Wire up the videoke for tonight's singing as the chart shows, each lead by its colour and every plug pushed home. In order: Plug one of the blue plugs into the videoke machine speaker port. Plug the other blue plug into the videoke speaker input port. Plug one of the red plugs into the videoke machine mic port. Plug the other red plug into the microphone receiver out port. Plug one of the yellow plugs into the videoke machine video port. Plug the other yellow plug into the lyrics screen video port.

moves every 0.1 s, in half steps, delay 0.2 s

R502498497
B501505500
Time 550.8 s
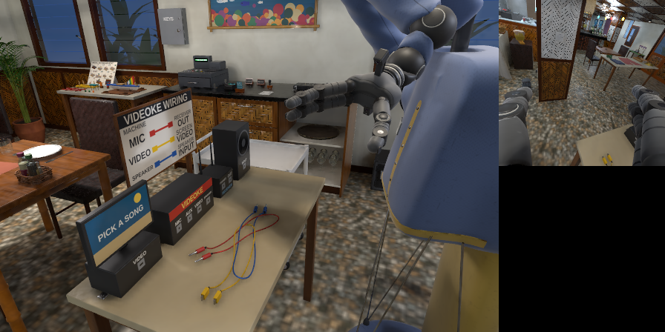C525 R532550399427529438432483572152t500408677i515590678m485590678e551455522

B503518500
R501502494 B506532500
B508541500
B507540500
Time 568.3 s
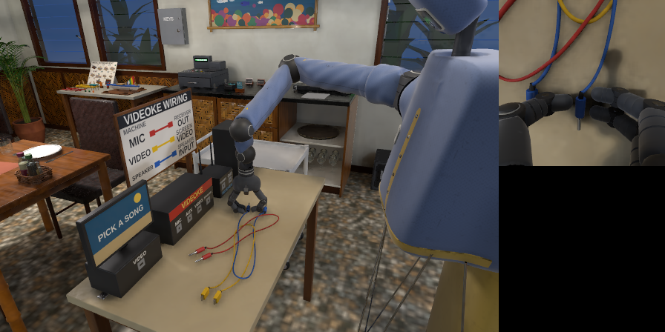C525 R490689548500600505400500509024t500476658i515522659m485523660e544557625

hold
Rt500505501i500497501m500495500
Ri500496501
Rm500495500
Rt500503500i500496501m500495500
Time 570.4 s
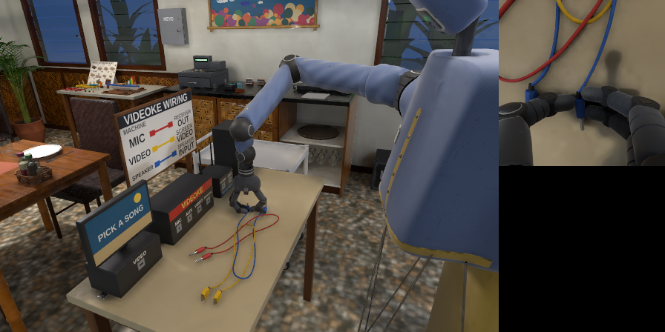C525 R490689547500600504400499509010t500479658i515508660m485516660e544557625

Rt500505499i500498499m500497499
Rt500511495i500493496m500492496
Rt500516492i500489494m500487494
Rt500516491i500488493m500487493
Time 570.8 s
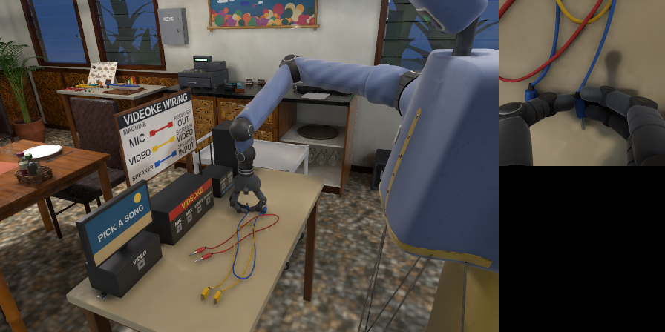C525 R490689548500600504400499509008t500480658i515507659m485515660e544557625

R504500498t500515492
R504494498i500488494
R504484498
R504472498i500487493m500487493
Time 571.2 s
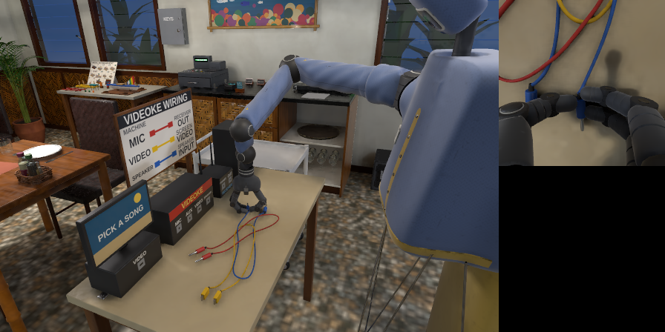C525 R490689548500600504400500509006t500482657i515507659m485515660e544557625

R502464497
R501460498
R501462498e503476499
R501476498e501484498
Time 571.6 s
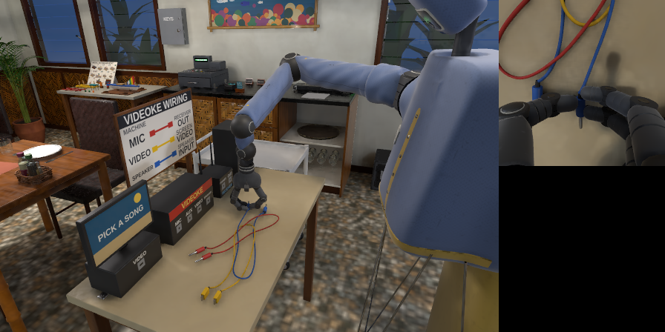C525 R490682548500600505400500508005t500483657i515507661m485513659e546554626

hold
hold
hold
hold
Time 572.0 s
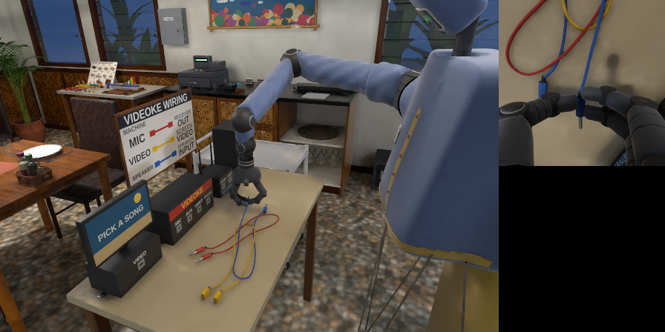C525 R490680548500600505400500508005t500483658i515507660m485513659e546551625

hold
Rt500515492i500486492m500487494
R503498499
hold
hold
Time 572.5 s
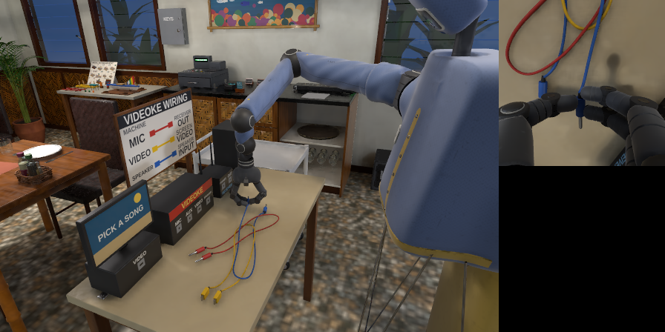C525 R490680548500600505400500508005t500483658i515507661m485513660e546551625

Ri500485491
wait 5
R500496496500498500500
R498486496502488501500
R492476493502476504500
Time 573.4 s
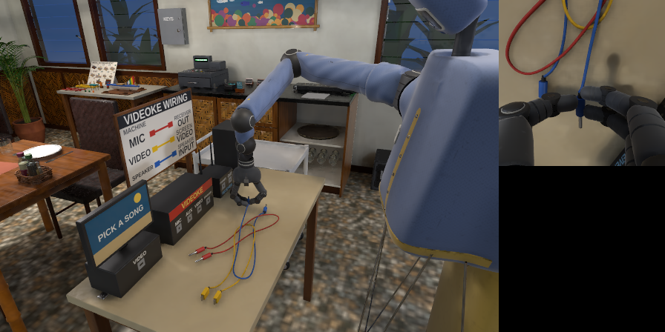C525 R490680548500600505400500508005t500483658i515507661m485513660e546551625

R488480488504464516500
R485492486507456532500
R485500486509452540500e535510527
R482500483512452539500
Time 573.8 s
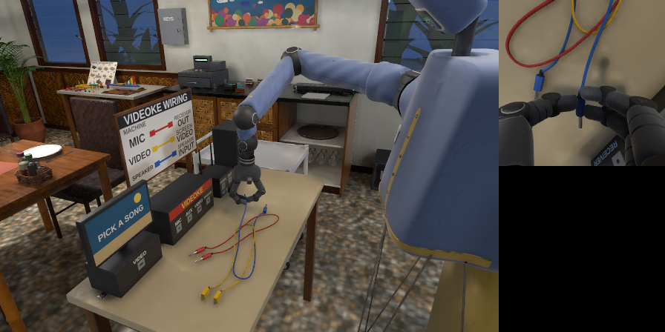C525 R487677546487599506402488483004t500483658i515507661m485513660e548550627

R478498478514448527500
R472500477517444510500
R469498477514446487500e470488476
R471494478511450469500
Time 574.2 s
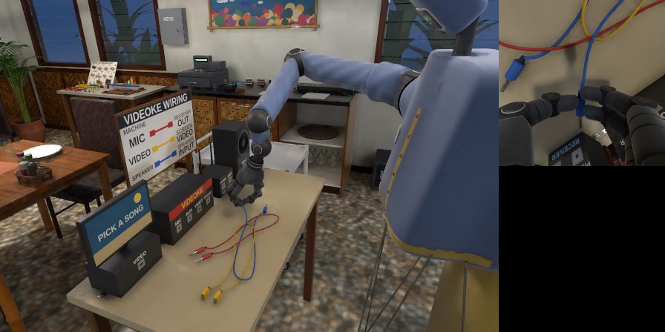C525 R482677542466594506420475446004t500483658i515507661m485513660e549552628

R472492481508450463500
R471494486507452465500
R469498493506460478500
R469504501502470492500e481494482
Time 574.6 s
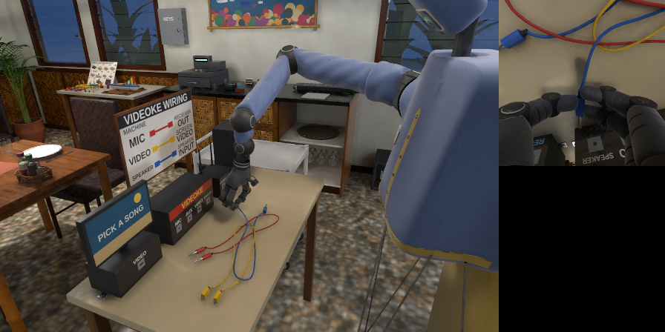C525 R476677539488599504442496418004t500483658i515507661m485513660e538547618

R482504503501484498500e492498493
R495498501
hold
hold
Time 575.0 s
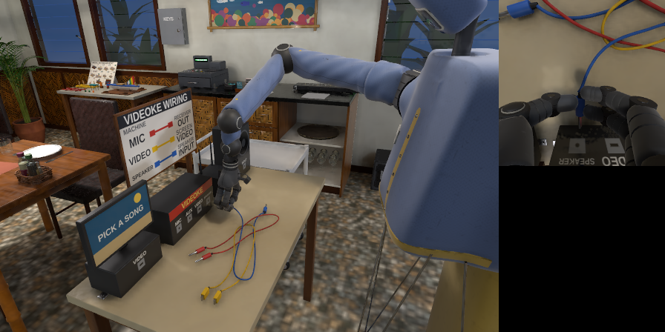C525 R471678539491600504454499411004t500483658i515507661m485513660e535545615

hold
hold
R493498505
R483500513499502497500
R478500515497504494500
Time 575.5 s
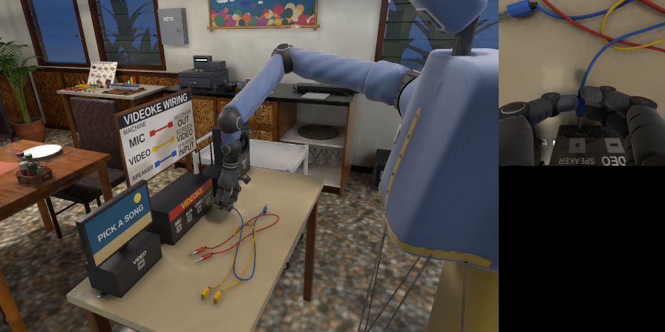C525 R471678540491600504454499411004t500483658i515507661m485513660e535545616

R476500514497504494500
R476498514498502496500
R477496512498502496500
R482496508
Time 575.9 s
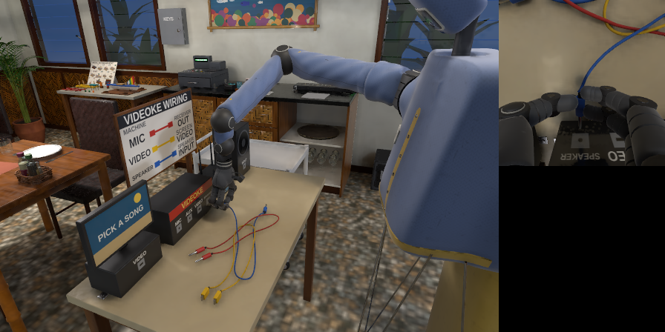C525 R465678543495600502452499412004t500483658i515507661m485513660e535547615

R485498505
R486498504
R488496505
R491496504
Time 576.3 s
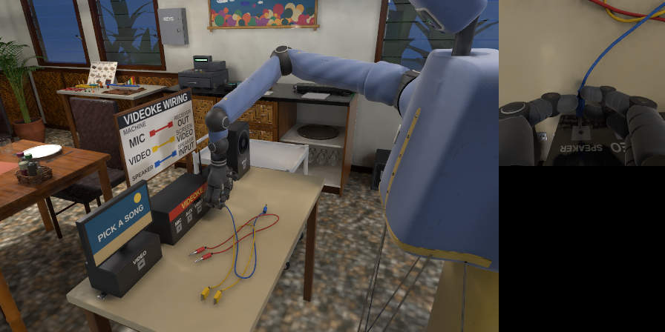C525 R462678545497600501451499413004t500483658i515507661m485513660e534547614

R487496506
hold
R488498505t500516490i500485491m500486492
hold
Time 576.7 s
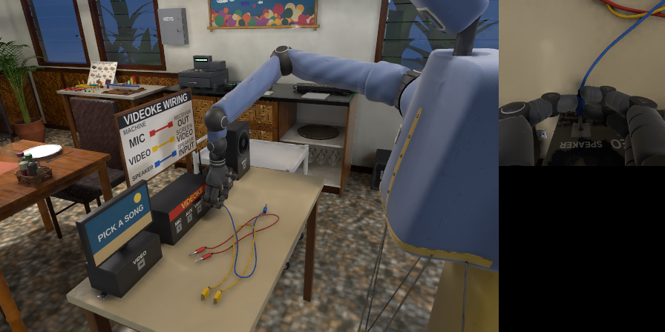C525 R461678545497600501452499413005t500483659i515507661m485513661e534547614

hold
R500496500e498496496
R507496495
R510494494
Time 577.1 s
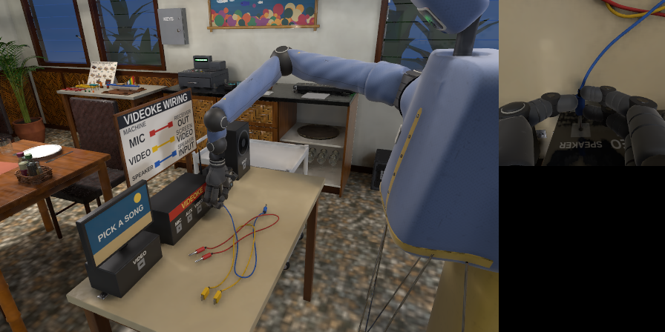C525 R461678545496600501451499413005t500483659i515507661m485513661e533547614

R510492494
R501490498
R495494501
R492496502
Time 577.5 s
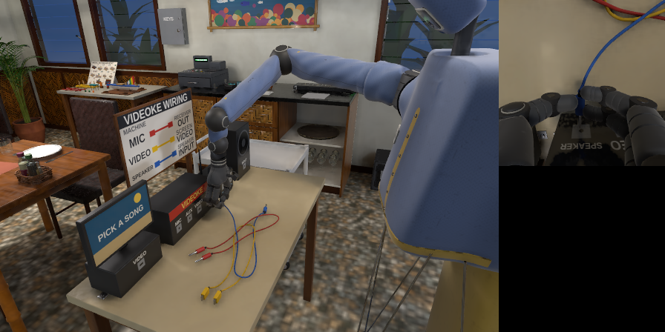C525 R462678545496600501451499413004t500483659i515507661m485512660e534546614

R492498502
hold
hold
hold
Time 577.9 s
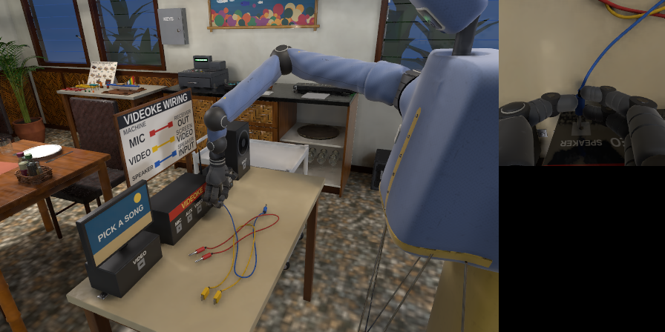C525 R461678545497600501451499413004t500483659i515507661m485512660e534546614

hold
hold
R496496500
R505496496
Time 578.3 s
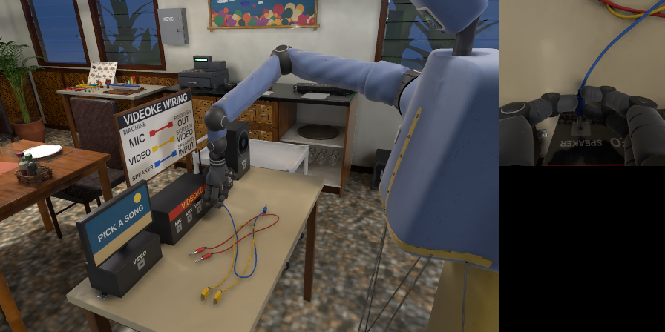C525 R461678545497600501451499413004t500483659i515507662m485512660e534546614

R517496491
R527496486
R529496487
R519496491
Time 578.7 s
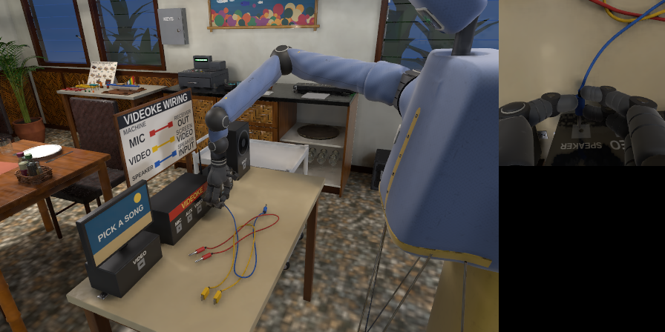C525 R464678544496600501451499413004t500483659i515507662m485512660e534547615

hold
R502498497
hold
hold
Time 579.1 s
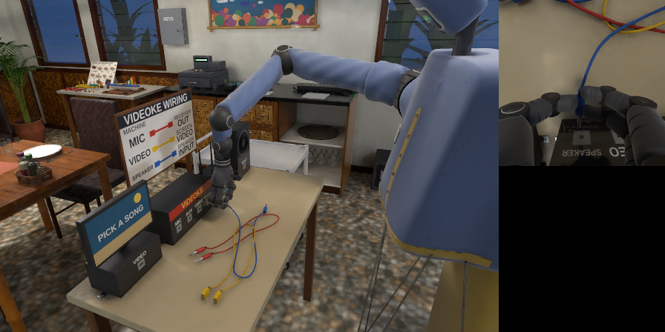C525 R466678543496600501451499413004t500483659i515507662m485512660e535547615

R495494501501496498500
R486494504501494498500
R484494504500492500500
R488496505500492500500e496498495
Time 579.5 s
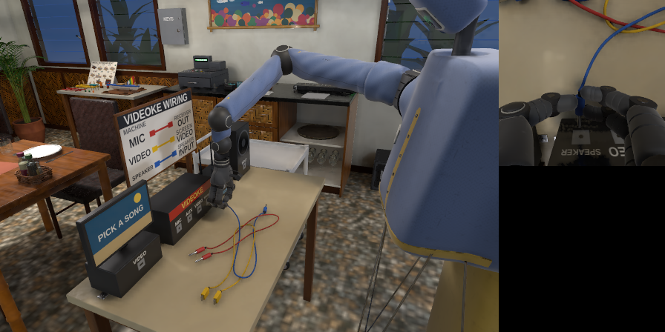C525 R464677544497600501454500411004t500483659i515507662m485512660e534546615

R490496506e496496495
R489496503
R489496503502500501500
R490498501
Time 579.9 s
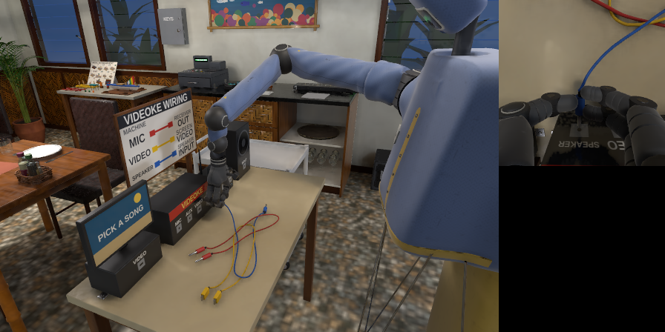C525 R461677545497600501456500410004t500483659i515507662m485512660e533545614

R496498500
hold
hold
R495498501
R486498504
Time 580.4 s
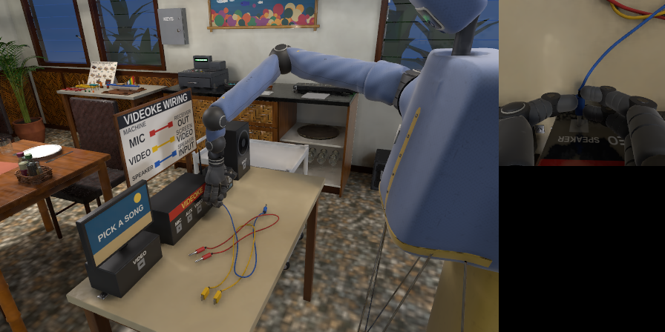C525 R460677546497600502457500410004t500483659i515507662m485512660e533545613

R483496506
R484496507
R485496505
R489498503
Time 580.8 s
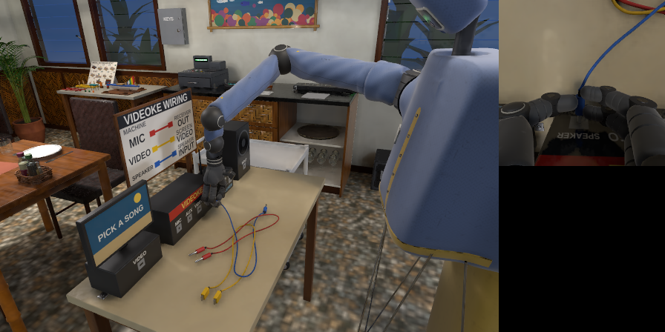C525 R457677547497600502457500410004t500483659i515507661m485512660e532546612

hold
R495496501
hold
hold
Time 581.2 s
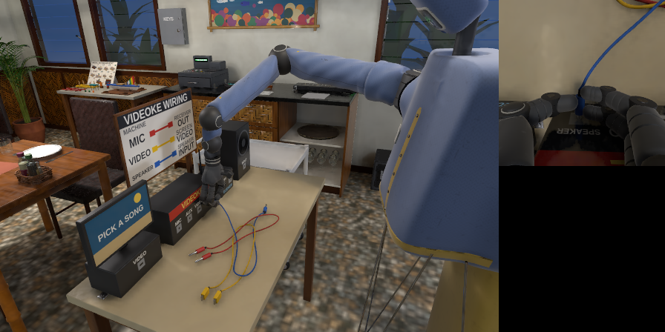C525 R457677547497600502457500410004t500483659i515507662m485512660e532546612

Rt500515491i500486491m500489493
Rt500508495i500496495m500496496
Rt500500499i500508498m500504499
Rt500497500i500511498m500507500
Rt500496501i500511499m500507501
Rt500496501i500510501
Rt500498500i500503500m500502500
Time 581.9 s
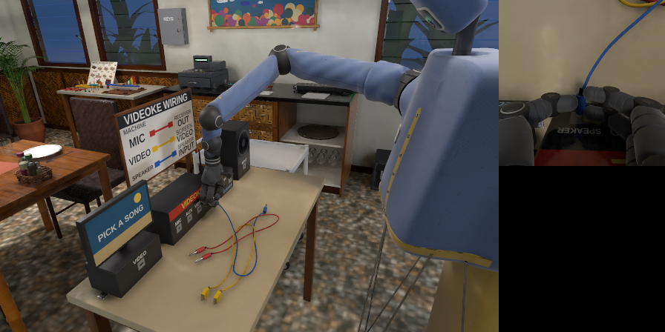C525 R456677547497600502457500410012t500481658i515515659m485517660e532546612

hold
R505498499501498503500t500501500i500498500m500499500
R511500497502494504500
R515502495501490505500
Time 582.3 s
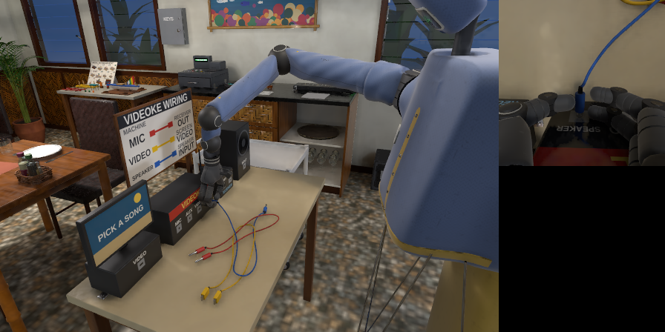C525 R456677547497600502457500410018t500479658i515520660m485520660e532546613

R516502493503488506500
R512502495503492506500
hold
R504498498
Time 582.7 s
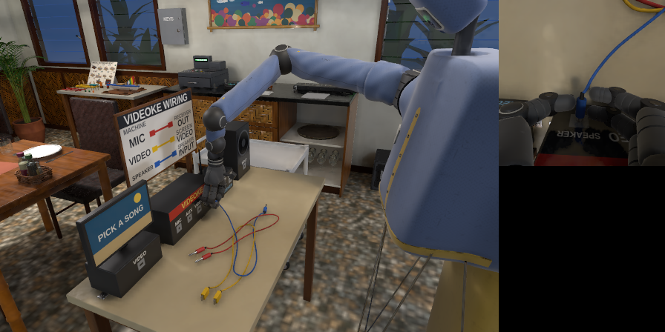C525 R458678547492600503463500407016t500480659i515519660m485519660e534546614

hold
hold
Rt500505500i500495500m500495500
hold
Ri500495500m500495500
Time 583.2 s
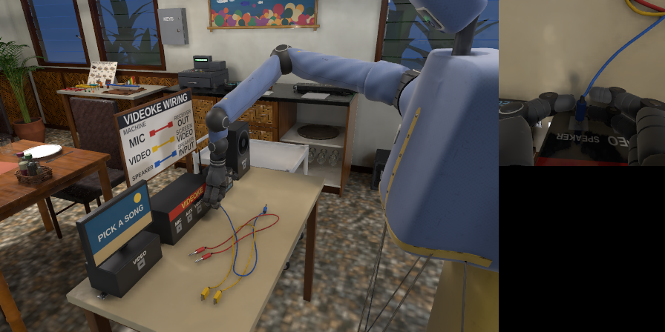C525 R459678547492600503464500407012t500482659i515517660m485517660e534546614

Rt500498500i500494500m500499500
Rm500500499
Ri500494499
Ri500493499
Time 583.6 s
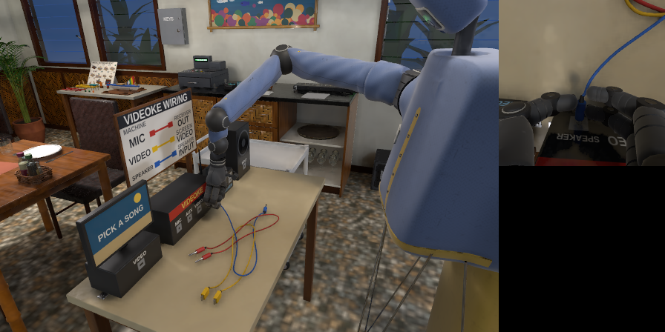C525 R459678547492600503463500407011t500481659i515514661m485515660e534546614

hold
Rt500501499i500498498
Rt500506497i500495496m500496499
Rt500511495i500491494m500493497
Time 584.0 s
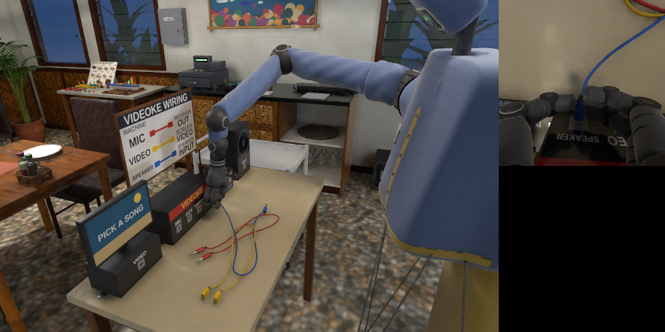C525 R459678547492600503463500407010t500481659i515512662m485515660e534546614

Rt500513493i500488493m500491495
Rm500491496
Ri500489494
R498496499
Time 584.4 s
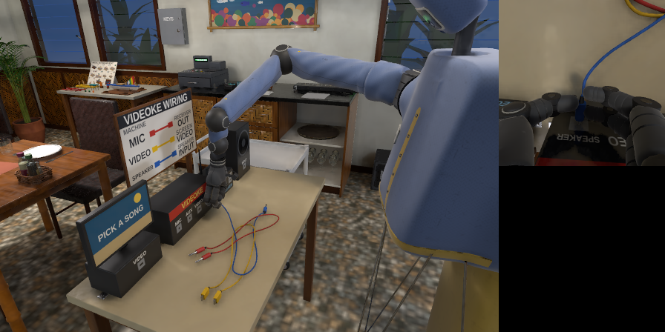C525 R459678547492600503463500407005t500484657i515510660m485514659e534546615

R493496500t500510495
R489498503
R485498505t500511495m500490495e496496495
R484496504e496496495
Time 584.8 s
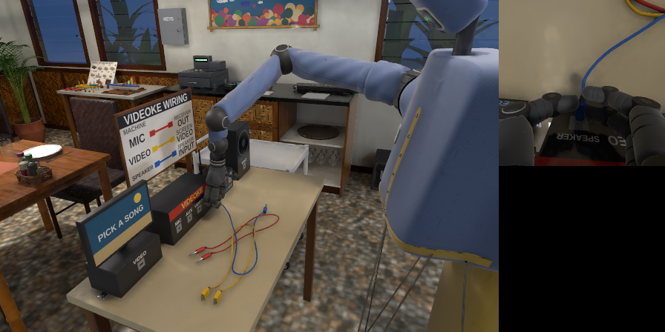C525 R458678547492600503464500407005t500485657i515510661m485514660e534546614

R484496504
R488498505
R489496503
R492496502
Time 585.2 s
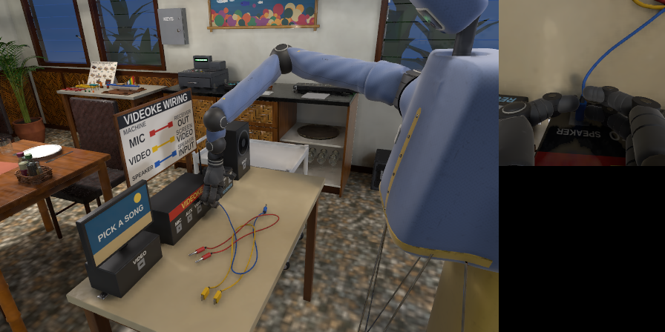C525 R456678548492600503463500407005t500485657i515510661m485514660e533545614

hold
R493498500
R497498501
R498496499
hold
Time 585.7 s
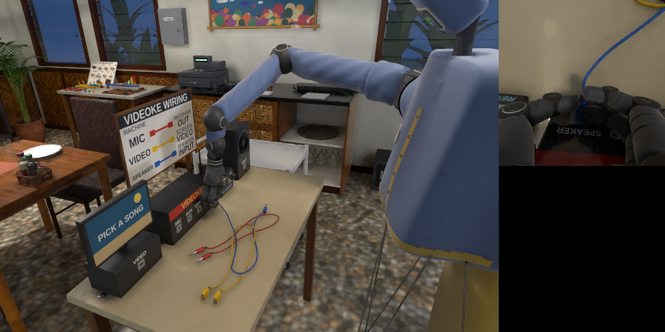C525 R456678548491600503463500407005t500485657i515510661m485514660e533546614

hold
R499496497t500509496i500491494m500492496
Rt500502499i500499497m500498498
R501494498t500493502i500509499m500506500
R502488497t500491502i500512499m500509500
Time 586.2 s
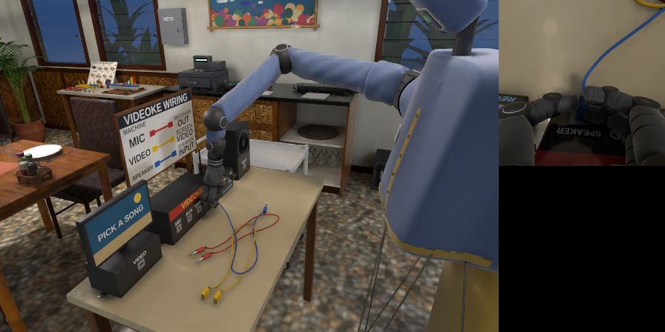C525 R456678548491600503463500407007t500484657i515512661m485515660e533545614

R505476496t500490502i500511499m500509500
R510466494t500495500i500506500m500505500
R524460491498508499500
R539460488499520502500t500501499
